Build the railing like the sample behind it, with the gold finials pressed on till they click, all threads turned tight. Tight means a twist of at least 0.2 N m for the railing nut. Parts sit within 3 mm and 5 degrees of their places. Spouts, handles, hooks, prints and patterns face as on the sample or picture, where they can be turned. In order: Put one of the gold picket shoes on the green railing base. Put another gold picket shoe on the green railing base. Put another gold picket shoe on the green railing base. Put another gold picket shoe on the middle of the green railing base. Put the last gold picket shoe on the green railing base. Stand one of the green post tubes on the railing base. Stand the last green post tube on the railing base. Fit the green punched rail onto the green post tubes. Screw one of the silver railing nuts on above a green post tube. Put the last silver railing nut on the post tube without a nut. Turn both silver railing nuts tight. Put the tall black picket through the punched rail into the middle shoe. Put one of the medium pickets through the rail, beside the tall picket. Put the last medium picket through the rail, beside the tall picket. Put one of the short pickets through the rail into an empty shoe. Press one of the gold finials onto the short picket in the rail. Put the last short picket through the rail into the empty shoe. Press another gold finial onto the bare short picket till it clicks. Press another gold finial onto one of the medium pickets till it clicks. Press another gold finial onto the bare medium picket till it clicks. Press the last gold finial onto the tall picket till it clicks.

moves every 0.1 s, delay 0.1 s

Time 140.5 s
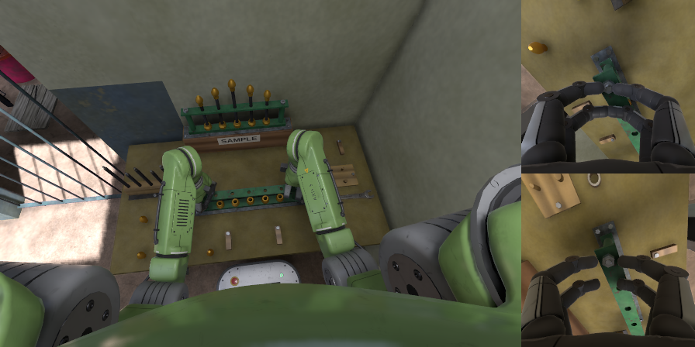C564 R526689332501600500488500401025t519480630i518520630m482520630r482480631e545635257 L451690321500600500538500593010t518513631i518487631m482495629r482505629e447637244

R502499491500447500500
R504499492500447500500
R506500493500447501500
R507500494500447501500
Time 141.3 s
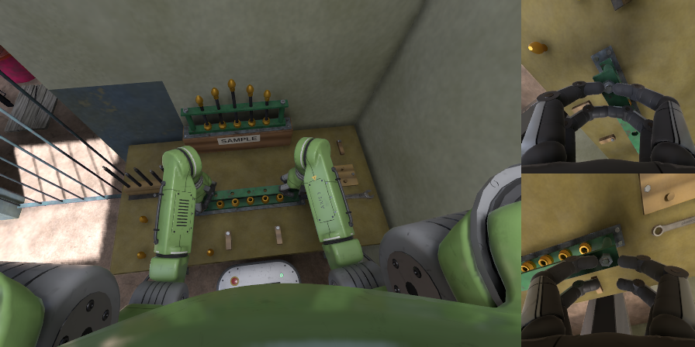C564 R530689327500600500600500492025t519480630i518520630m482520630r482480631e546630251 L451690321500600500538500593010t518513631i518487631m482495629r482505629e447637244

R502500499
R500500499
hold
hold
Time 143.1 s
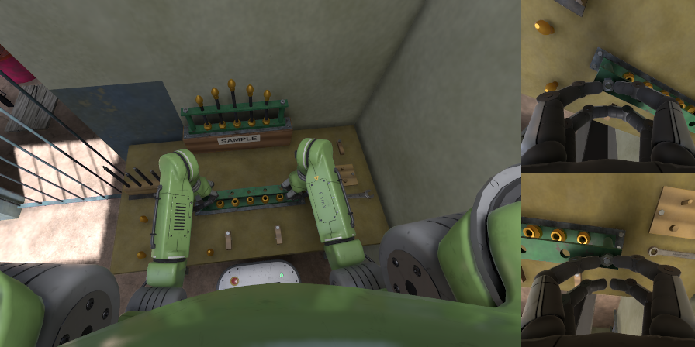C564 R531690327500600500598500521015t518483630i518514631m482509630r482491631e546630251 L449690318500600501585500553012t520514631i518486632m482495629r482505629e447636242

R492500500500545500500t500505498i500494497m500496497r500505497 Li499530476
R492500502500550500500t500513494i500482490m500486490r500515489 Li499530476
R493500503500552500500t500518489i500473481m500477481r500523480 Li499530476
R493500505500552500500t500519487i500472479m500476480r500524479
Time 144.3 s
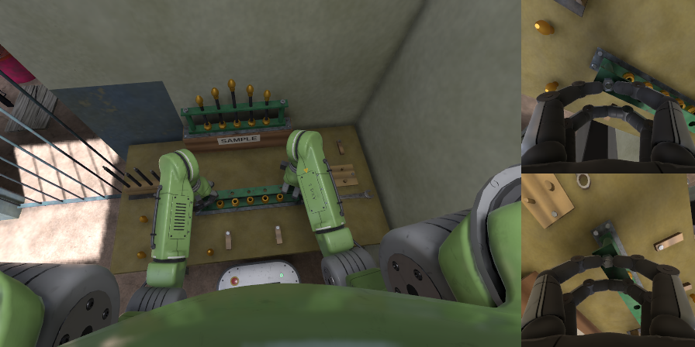C564 R526690333500600500454500411011t519487630i518513631m482505629r482495629e544636259 L449690319500600501585500553012t520514631i518486632m482495629r482505629e447636242

R505501506500553500500
R506501505500552500500
R506501504500549500500
R504501503500531500500
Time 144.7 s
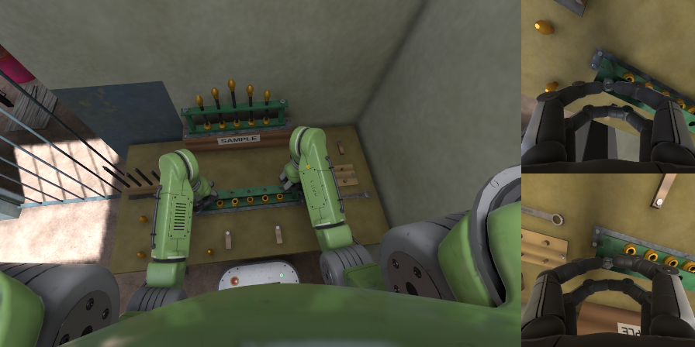C564 R529690335500600500405500468011t517486631i518513631m482505629r482495629e544638261 L449690319500600501585500553012t520514631i518486632m482495629r482505629e447636242

hold
R500501503501503500500
hold
hold
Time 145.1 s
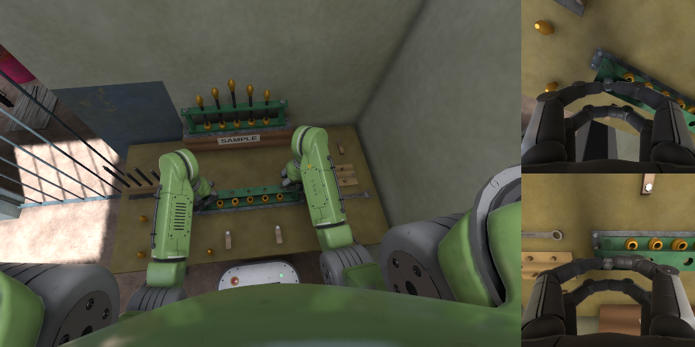C564 R529690335500600500401500487012t517486631i518514632m482505629r482495629e544638261 L449690319500600501585500553012t519514631i518486632m482495629r482505629e447636242

R500501503t501516489i500476483m500480485r500520485 L499500501t499484489i500524483m500520485r500480485
R500500503t501506497i500491496m500492496r500508496 Lt500494497i500510496m500508496r500492496
R500498503t500499500i500500501m500500501r500500501 L499499501t500501500i500500501m500500501r500500501
R500497503500498500500t500498500i500501500m500501500r500499500 L499497501i500499500m500499500r500501500
R498498501500486500500t500497500i500502499m500501499r500499499 L499490501500498499500t500502500i500498500m500499499r500501499
R496498500500474500500t500497500i500502499m500502499r500498499 L500485501499496499500t500503500i500497500m500498499r500502499
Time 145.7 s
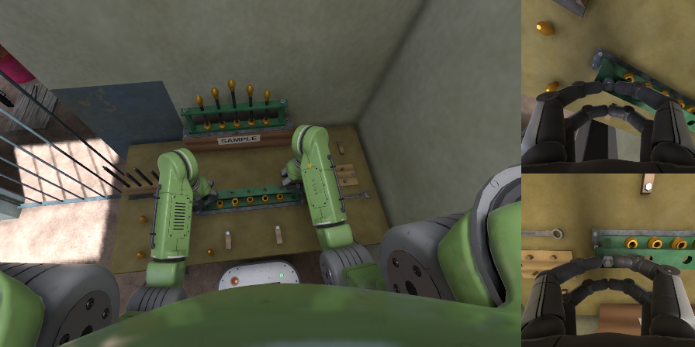C564 R529689335500600499402500478015t517484631i518515632m482507630r482493630e544638261 L449688318501600501584499554014t520515631i518485632m482493630r482507630e447635242

R495499498500469500500t500495500i500505500m500507500r500494500 L500487500498490499500t500506499i500494499m500490500r500510500
R496500496501470500500t500495499i500506499m500512500r500488500 L500492499497485498500t499505500i500494499m500488501r500512501
R498500497501482500500t501498499i500503499m500511501 L500494499497483497500t499502500i500497499m500490501
R500500498500494500500 L500494499497482497500
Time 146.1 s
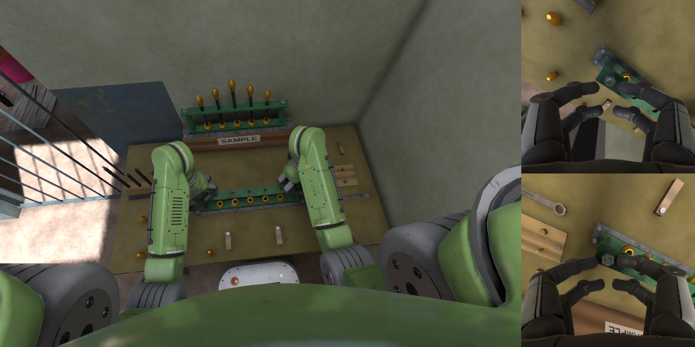C564 R528689335500600500417500444025t517479631i518520631m482515630r482485630e544637260 L449684318503600498574499567025t519521631i518480631m482484630r482517630e447634244

R500500499r500497501 L500495499497482497500t500499499
L500495500497482497500m500499500
L500495500498482496500m500499500
L499494499498483496500
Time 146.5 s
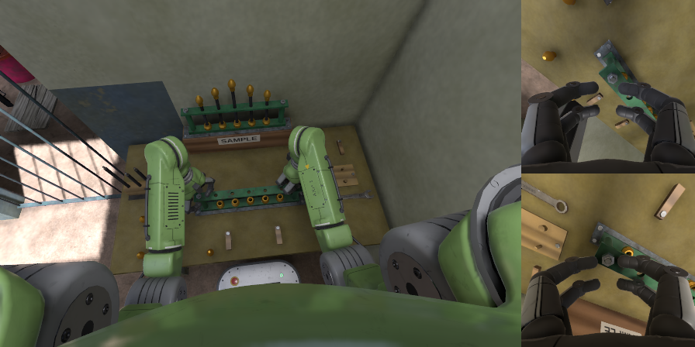C564 R528689335500600500419500442025t518480630i518520631m482520630r482480631e544637260 L449682319509599495553500585024t519520630i518480631m482481631r482520631e447634246

L500491498498486497500
L500489499499490498500
L500492499
L500497499500499500500
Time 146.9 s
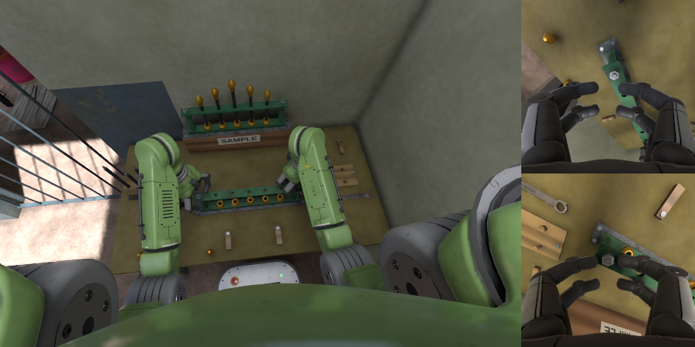C564 R528689335500600500419500442025t518480630i518520631m482520630r482480631e544637260 L449678319514599495536499593024t519520630i518480631m482480631r482520631e447634247

hold
hold
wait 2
Lt500502503i500498502m500498502r500502502
Lt500513511i500487511m500487511r500513511
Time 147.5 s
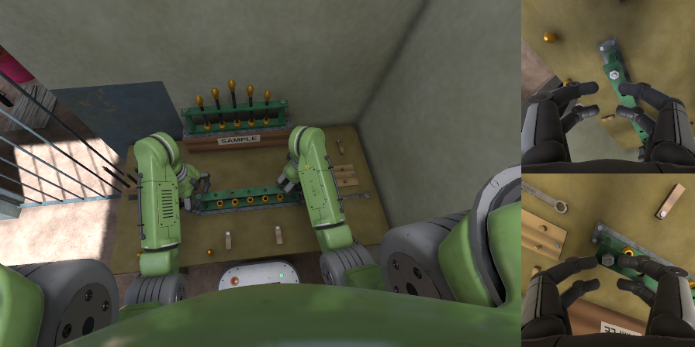C564 R528689335500600500419500442025t518480630i518520631m482520630r482480631e544637260 L449678318514599495536500593024t519520630i518480631m482480631r482520631e447633247

Lt500530517i500468517m500467517r500533517
Lt500541513i500459513m500459513r500541513
Lt499535505i500465505m500465505r500535505
Lt499524499i500476499m500477499r500524499
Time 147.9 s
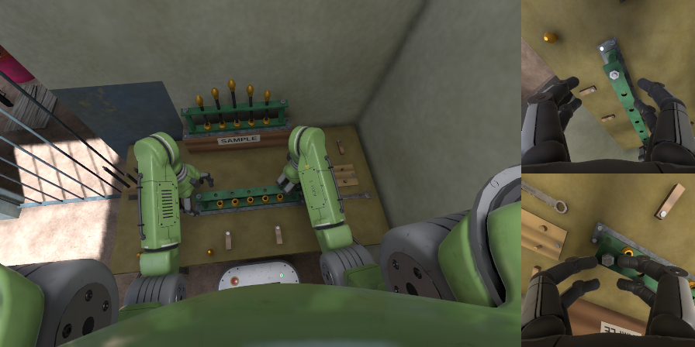C564 R528689335500600500419500442025t518480630i518520631m482520630r482480631e544637260 L449678319514599495536500593098t519557649i518443649m482443648r482557649e447633247

Li500488498m500488498r500512498
hold
hold
R501501499500502500500t500506501i500495500m500495501r500505500 L493497501500498500500t500492500i500505500m500505500r500495500
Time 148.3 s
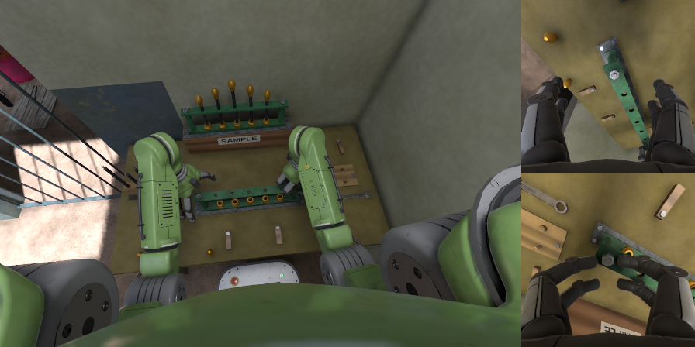C564 R528689335500600500419500442025t518480630i518520631m482520630r482480631e544637260 L449678319514599495536500593126t518574647i518426647m482427647r482573647e447633247

R501502499500503500500 L485495504500496500500t500487500i500511500m500511500r500489500
R500501500500503500500t500505500i500495500m500495500r500505500 L480494506500493500500i500510499m500511499r500489499
R500500500t500503500i500495500m500494500r500505500 L478493507500491500500t500492499i500509499m500511499r500490499
Rt500503500i500495500m500494500r500505500 L476492507500489500500t500495500i500510500m500511500r500489500
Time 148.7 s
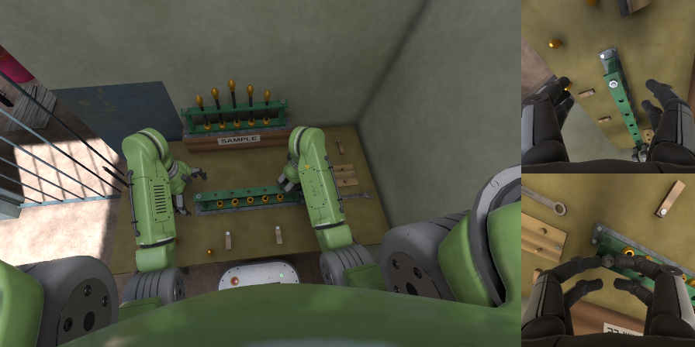C564 R528690335500600499416500445014t518485631i518515631m482515631r482485631e544637260 L443676321515599496528500596108t518561647i518437647m482438647r482562647e446632249

R500500499t500498500i500500499m500495500r500505500 L474492507500488501500t500495500i500511500m500513500r500488500e495494510
Rt500497499i500500499m500494499r500505499e500499500 L474492508500487501500t500495500i500511500m500513500r500488500e495492510
Rm500494499r500505499e500501500 L474492508500487500500t500493500i500511500m500512500r500488500e494491510
Rr500505500e500502500 L474492508500487500500t500493500i500511500m500512500r500488500e493493511
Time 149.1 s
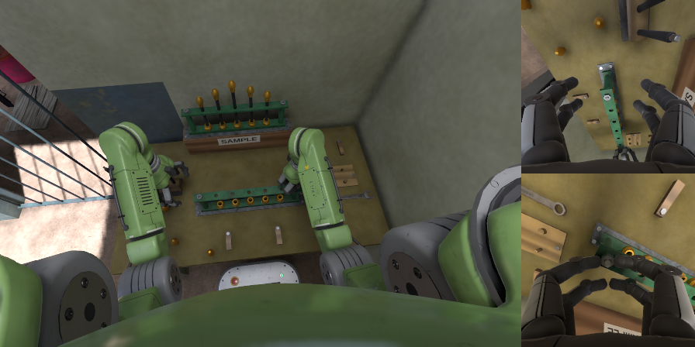C564 R528691335500600500416500445015t518484631i518515631m482508631r482491630e544638260 L431673325515599499510500600088t518554647i518450647m482453646r482548647e445631254

Rt500505498i500494497m500496497r500504497 L474491508500487501500t500492500i500511500m500512500r500488500
Rt500513493i500483490m500486489r500514489 L474491508500487501500t500491500i500512500m500512500r500488500
Rt500518489i500475482m500477480r500523481 L474491508501487501500t500491500i500512500m500512500r500488500
Rt500518488i500473480m500475479r500524479 L474491508501487501500t500491500i500512500m500512500r500488500
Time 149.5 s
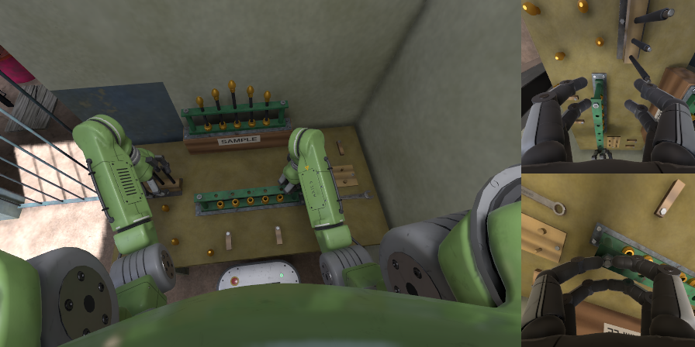C564 R528691335500600500416500445011t518487629i518513630m482505629r482494629e544638260 L420670329515599502489500599063t518543647i518464647m482468647r482533647e441628259

Rt500519488i500472480m500475480r500525481 L473491508500487500500t500489500i500513500m500511500r500489500
R500500499i500472479 L469490509500485500500t500488500i500507500m500505500r500495500
L465489510500483501500t500487500i500506500m500503500r500496500
Ri500471478r500525480 L463489511500482501500t500494500i500502500
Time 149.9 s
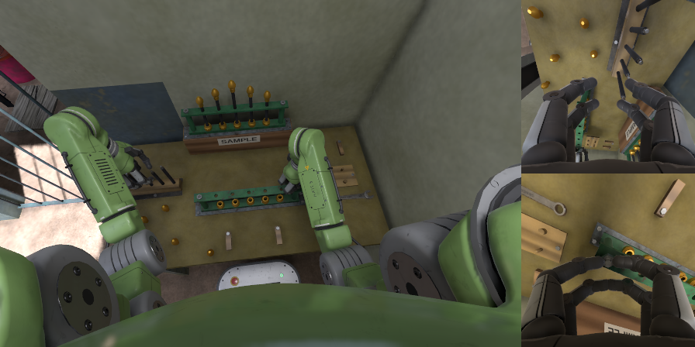C564 R528691335500600500416500445010t518487630i518513630m482505629r482495629e544638260 L406666333514599505468500595037t518529647i518476647m482478647r482522647e435626265

R500501499500500500500 L463488512500482500500t500492497i500516495m500514495r500485495
R501501500500505500500 L464488512500482500500t500497500i500502500m500501500r500499500
R502501500500511500500e500502501 L464488511500482501500t500494498i500506498m500505498r500494498e480488515
R502501500500515500500 L465490511501483501500t500487496i500514494m500513495r500487495
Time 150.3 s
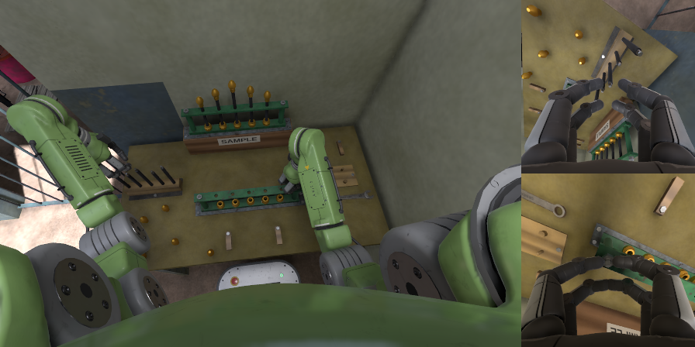C564 R528691335501600500413500450010t518487630i518514630m482505629r482495629e545638260 L390661339513599508443501582021t518521646i518484645m482485645r482515645e426623274

R503501500500515501500 L469495510501483501500t500500501i500496501m500496501r500505501
R503501500500516501500 L479510507500484501500r500509503
R503501500500516500500 L490523503500486501500m500489504
R503501499500516500500 L497526500500491501500
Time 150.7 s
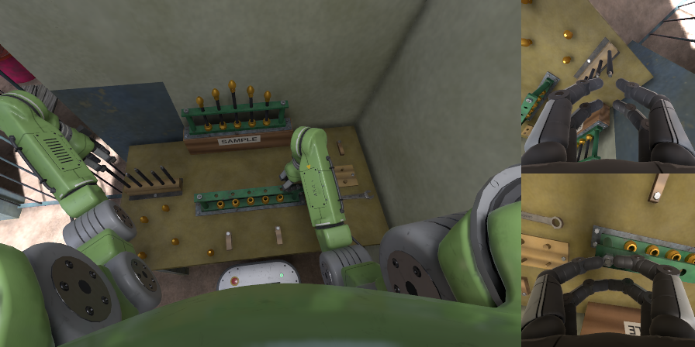C564 R529691335500600500405500470011t518487631i518514631m482505629r482495629e545639261 L378663343510599511424501565020t518519646i518483646m482483645r482517646e419621279

R503502499500515500500 L500521499
R502502499500510500500 L502513499
L502505499
R501502498 L501501499501500500500
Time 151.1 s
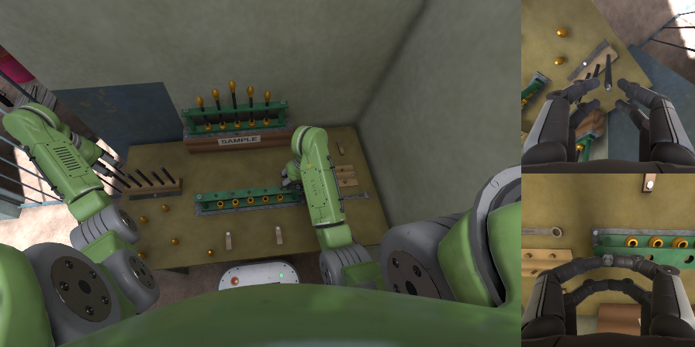C564 R530691336500600500401500485012t518486631i518514631m482505629r482495629e545639261 L377671343509599511421500561024t518520647i518481646m482480647r482520646e420625278

hold
L501499499
Rt501520485
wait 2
R501501497t500511493i500483490m500486491r500514491 L501508499t500494500i500505500m500505500r500495500
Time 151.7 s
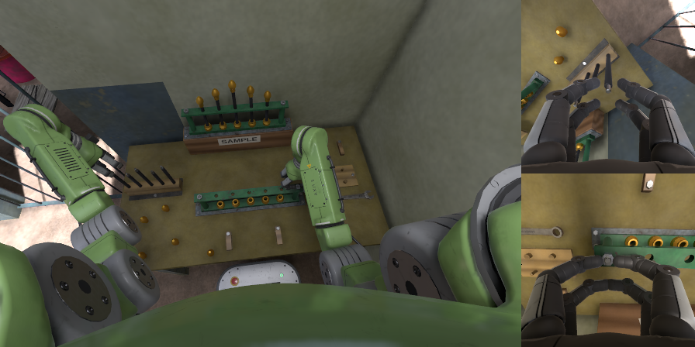C564 R530691336500600500401500485012t519486631i518514631m482505629r482495629e545639261 L377671343509599512421500561024t518520647i518481646m482480647r482520646e420625277

R501500497t499501500i500499500m500499500r500501500 L501516499
R501499498t499499500i500501500m500501500r500499500 L501514499t500494500i500505500m500505500r500495500
R502497498t500498500i500502500r500499500 L501508499t500494500i500505500m500505500r500495500
R504490498t500498500i500502500m500501499r500499499 L501503499t500494500i500505500m500505500r500495500
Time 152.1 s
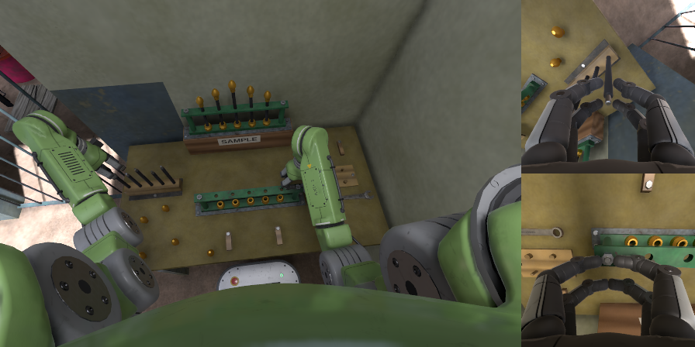C564 R530690335500600499401500486014t518485632i518515632m482506630r482493630e545639260 L378677343509599512421500561012t518514647i518486646m482485647r482515647e420626277

R510483499t500497500i500503500m500502500r500498500 Lt500494500i500505500m500505500r500495500
R524488502t500493499i500507499m500512500r500489500 Lt500500499i500500499m500505500r500495500
R538497504t500489499i500512499m500517500r500483500 Li500500499m500505500r500495500
R547502505t500489501i500512500m500517501r500483501 L501500499m500505500r500495500
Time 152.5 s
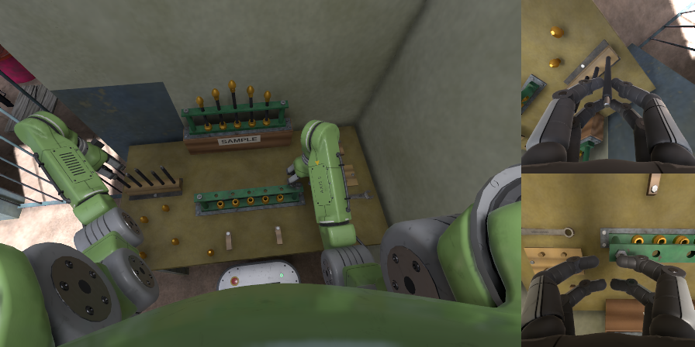C564 R537686336500600500401500486025t519479631i518520631m482513630r482487630e545638261 L377677343509599512421500561009t518511647i518486647m482491647r482509647e421627277

R552503505t500494501i500507500m500511501 Lt500493498i500507498m500505497r500495497
R552503505i500502500 Lt500487495i500517493m500514492r500486492
R548504505m500503500 Lt500481492i500525488m500522487r500478487
R536509503t500501499 L501497499t500482491i500527487m500523487r500478487
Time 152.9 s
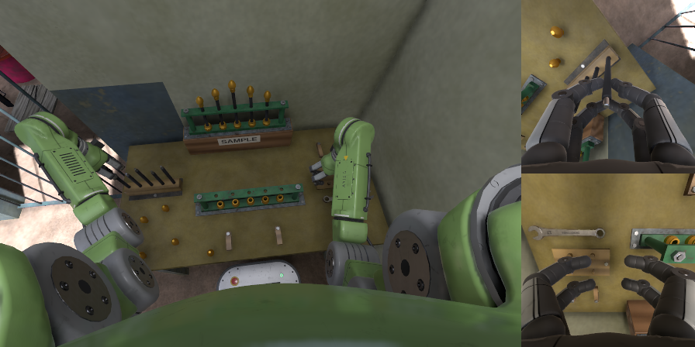C564 R559687338499600499401499486042t519471632i518529631m482527631r482473631e547637263 L377678343509599512421500561006t518509646i518487646m482494645r482505645e420627277

R522514501r500499500 L501495499i500527486m500522487
R510510500 L500488499
L500479499
L500469499
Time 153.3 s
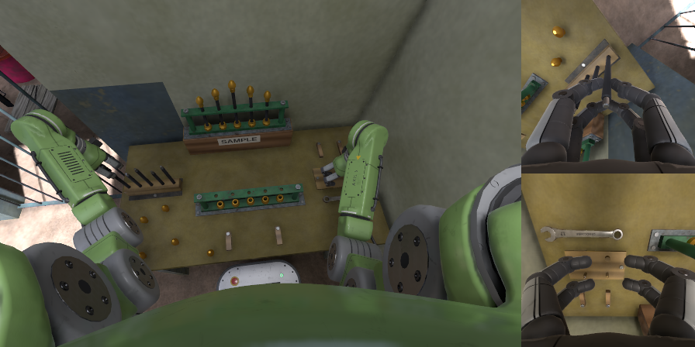C564 R567691339500600499401500486041t519472631i518529631m482528631r482472631e548638265 L377674343509599512421500561005t518509646i518488646m482495645r482505645e420626276

L501464498
L504467497
L507476495
L513487492
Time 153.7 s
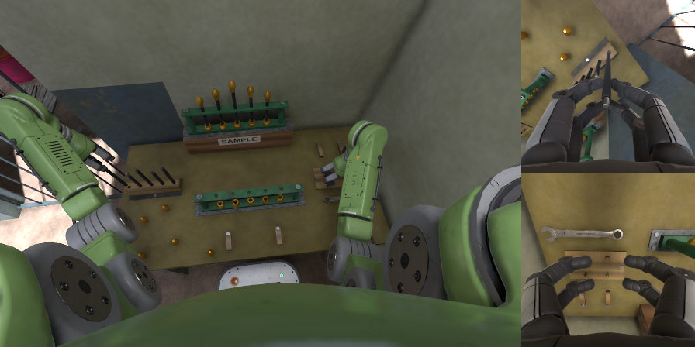C564 R567691339500600499401500486041t519472631i518529631m482528631r482472631e548638265 L378661343509599512421499561005t518509646i518488646m482495645r482505645e420622278

L519494489
L527495487
L534493487
L542491490
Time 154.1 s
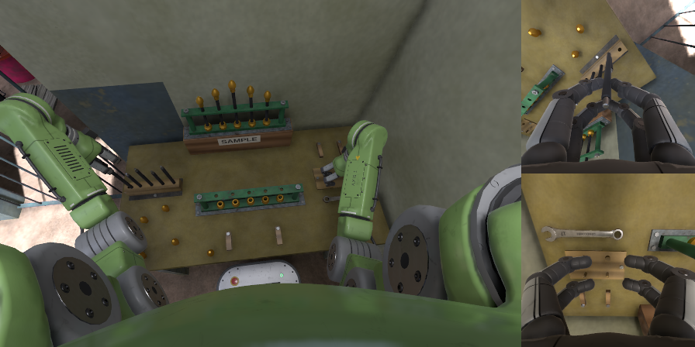C564 R567691339500600499401500486041t519472631i518529631m482528631r482472631e549638265 L388657338508599512421499561005t518509646i518488646m482495645r482505645e425623273

L548489494499501500500
L552488499
L553488504
L553488508
